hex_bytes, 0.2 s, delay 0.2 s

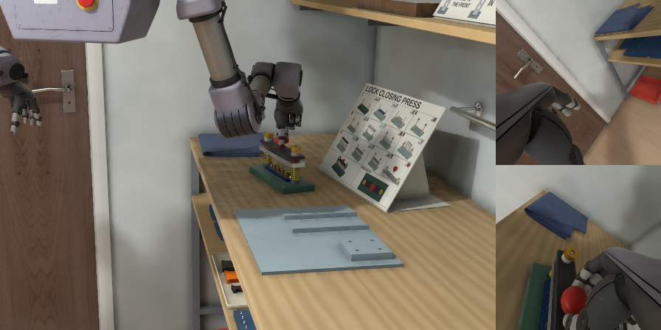R 103 463 1933, 0 100 -1, 8 1 100, 34, tips 15 24 124, 23 74 125, 5 73 125, -12 43 56, -28 40 51. L -606 415 1859, 0 100 0, -21 0 -98, 96, tips 15 12 123, 26 -105 124, 5 -106 125, -16 -106 122, -40 -102 103. Base. Camera 589, 0 27 96, 100 -1 0

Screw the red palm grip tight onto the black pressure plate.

7FD8017FA8127F79F0CC8800800800800800800800800800800800800800800800800800800800800800000800800800800800800800800800800800800800800800800800800
